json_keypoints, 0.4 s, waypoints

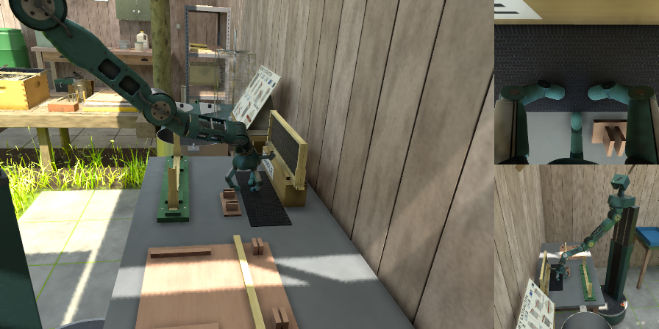R 622 -133 -5, 7 -5 -100, -90 -44 -4, 44, tips 0 -29 137, 24 14 136, -29 17 138. Base. Camera -162 -922 554, 65 66 -38, 73 -68 5
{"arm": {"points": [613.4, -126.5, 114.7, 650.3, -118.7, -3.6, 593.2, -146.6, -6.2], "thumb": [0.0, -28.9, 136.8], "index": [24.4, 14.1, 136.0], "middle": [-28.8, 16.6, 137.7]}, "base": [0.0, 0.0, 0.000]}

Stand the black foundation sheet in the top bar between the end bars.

{"arm": {"points": [613.5, -126.1, 115.4, 644.0, -122.6, -3.0, 601.5, -143.4, -5.1], "thumb": [0.0, -28.1, 136.2], "index": [25.1, 14.4, 136.1], "middle": [-17.2, 10.3, 134.2]}, "base": [0.4, 0.0, 0.000]}
